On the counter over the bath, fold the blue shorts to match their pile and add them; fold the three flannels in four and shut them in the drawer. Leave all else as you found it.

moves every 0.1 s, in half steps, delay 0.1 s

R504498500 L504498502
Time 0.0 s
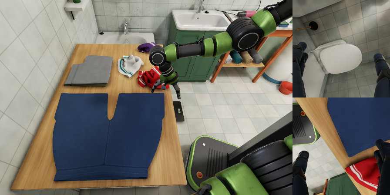C552 R533656383500600500407500536126t500425646i512574647m488574647e599574390 L509657233500600500593500464126t500575645i512426647m488426647e573583268

B504500504
B513500513
B526500525
L496500502 B536500534
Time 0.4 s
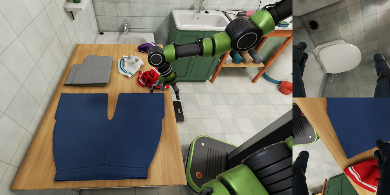C552 R530656380500600500406500534126t500425646i512574647m488574647e596574390 L509656231500600500594500466126t500575645i512426647m488426647e572583268

B541500539
B540501539
B534501533
L511494498 B523500522
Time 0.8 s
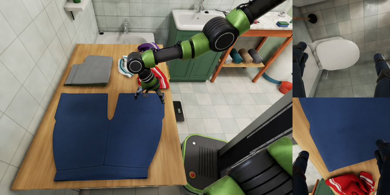C552 R507657371501600500403501523126t500425646i512574647m488574647e575573387 L503657220501600500597499477126t500575645i512426647m488426647e563582263

B509500510
hold
B499500501
B502500502
